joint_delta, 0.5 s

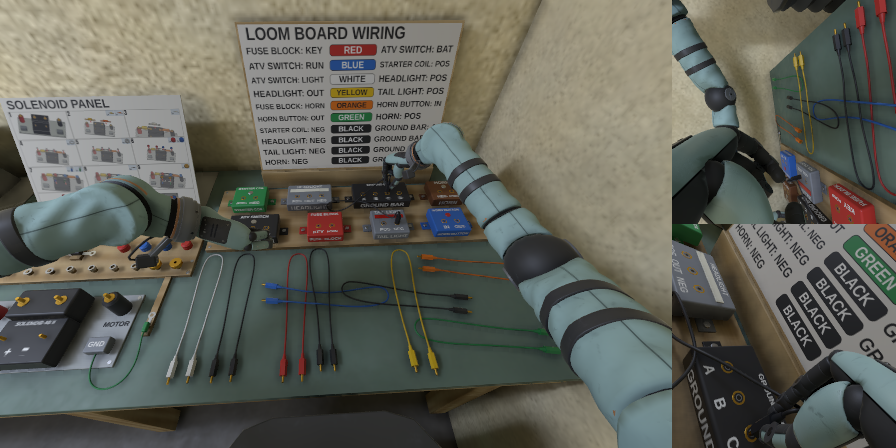R joints 61 27 -22 54 73 -74 7, 682 -179 77, 2 5 -100, 87 50 5, 0, tips 12 30 104, 15 48 106, 6 37 54. L joints 56 75 -54 125 108 -39 -67, 440 120 168, 64 -30 -71, 42 91 0, 12, tips 14 -22 91, 14 -57 92, 6 -36 62. Torso joints 278. Base. Head -3 43. Camera 122 -3 544, 67 -4 -74, -5 -100 1

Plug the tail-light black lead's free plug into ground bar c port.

R499496499489498508491499t502514495i501486495m500500500 L501498500496502498498499t500501499i500499500m500500500 B500500500
